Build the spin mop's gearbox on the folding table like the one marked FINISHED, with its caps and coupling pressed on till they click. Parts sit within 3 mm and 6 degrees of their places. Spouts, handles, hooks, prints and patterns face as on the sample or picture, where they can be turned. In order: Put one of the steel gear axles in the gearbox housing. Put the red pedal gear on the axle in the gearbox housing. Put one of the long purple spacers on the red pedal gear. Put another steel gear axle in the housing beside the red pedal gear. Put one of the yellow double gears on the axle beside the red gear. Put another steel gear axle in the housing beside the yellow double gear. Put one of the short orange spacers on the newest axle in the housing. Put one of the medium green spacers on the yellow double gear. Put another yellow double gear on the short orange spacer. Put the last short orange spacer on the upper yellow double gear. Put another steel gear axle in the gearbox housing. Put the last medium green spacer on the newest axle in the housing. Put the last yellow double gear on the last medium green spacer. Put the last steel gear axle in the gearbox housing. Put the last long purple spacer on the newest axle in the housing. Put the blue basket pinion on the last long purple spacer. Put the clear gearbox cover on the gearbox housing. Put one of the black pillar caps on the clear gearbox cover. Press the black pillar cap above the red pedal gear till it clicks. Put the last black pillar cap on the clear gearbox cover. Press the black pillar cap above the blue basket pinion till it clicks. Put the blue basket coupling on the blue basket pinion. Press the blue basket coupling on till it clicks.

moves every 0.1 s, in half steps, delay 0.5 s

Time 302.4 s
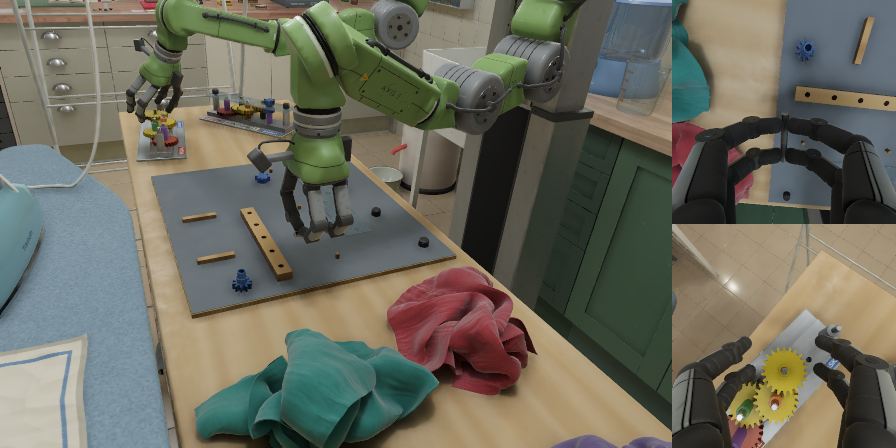C529 R394595552458588522546500589070t518457647i518543647m482543647r482457647e496547557 L494589411500600500454500589003t518509630i518491630m482491630r482509630e554552452

L453508573502504502500
L461514562502504502500
L472520548t500499499
L480526533500502500500
L491538517
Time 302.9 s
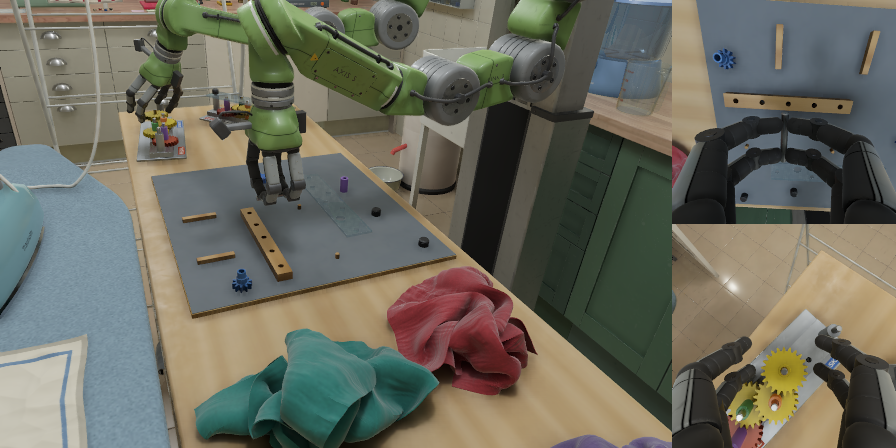C529 R394595552458588522546500589070t518457647i518543647m482543647r482457647e496547557 L479589432500600499457501590003t518509630i518491630m482491630r482509630e546552461

L499544506
L504544501
L502536500
L502526498
L502516500
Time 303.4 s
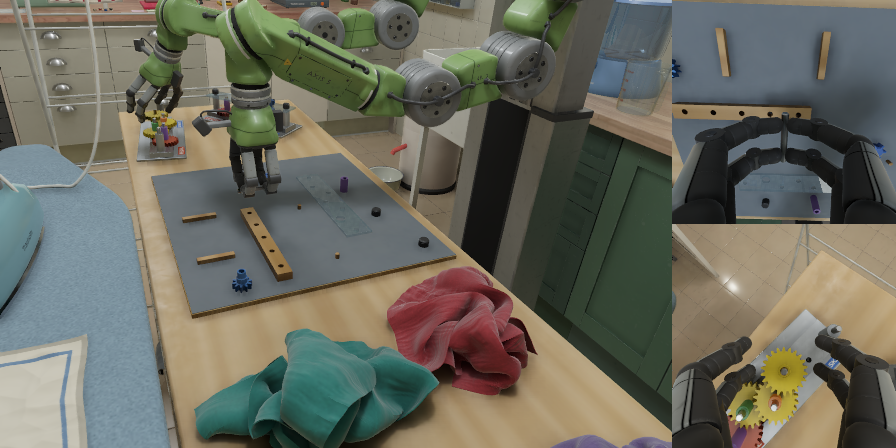C529 R394595552458588522546500589070t518457647i518543647m482543647r482457647e496547557 L472596443500600499459501591003t518510630i518491630m482491630r482509630e542556465

L504506501
hold
hold
hold
hold
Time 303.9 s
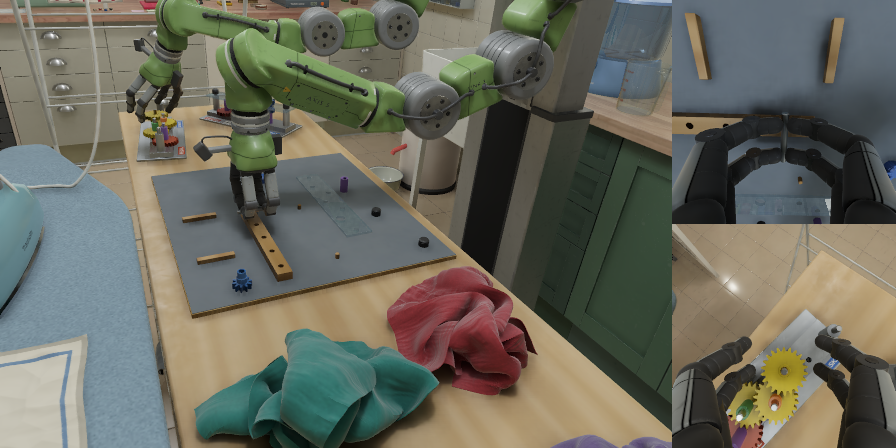C529 R394595552458588522546500589070t518457647i518543647m482543647r482457647e496547557 L472605443500600500459500591003t518510630i518491630m482491630r482509630e543561465

L502498498
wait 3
L504502499
L504508499
L504510501
L502506500t500499500i500502499m500503498
Li500501500m500501500r500499500
Lt500501500i500499500m500499500r500501500
